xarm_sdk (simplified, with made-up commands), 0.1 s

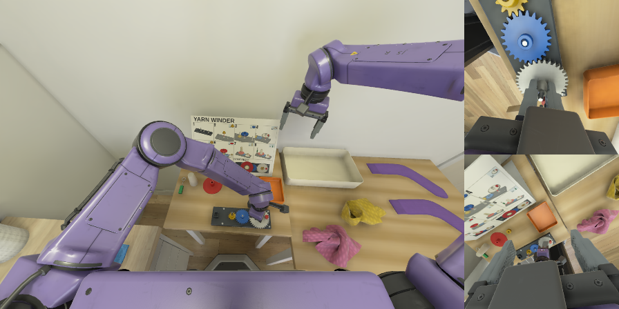R 520 -225 363, 0 0 -100, -42 -91 0, 94. L 325 -119 44, -7 -13 -99, 87 -49 0, 17. Base. Head 0 52. Camera 125 0 728, 62 0 -79, 0 -100 0
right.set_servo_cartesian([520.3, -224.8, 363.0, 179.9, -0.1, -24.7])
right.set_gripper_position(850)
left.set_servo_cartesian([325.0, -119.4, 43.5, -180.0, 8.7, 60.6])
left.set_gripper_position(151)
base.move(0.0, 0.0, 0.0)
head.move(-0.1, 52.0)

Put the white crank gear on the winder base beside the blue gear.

right.set_servo_cartesian([520.4, -224.9, 363.3, 179.9, -0.1, -24.7])
left.set_servo_cartesian([325.1, -119.5, 43.4, -180.0, 8.7, 60.6])
left.set_gripper_position(251)
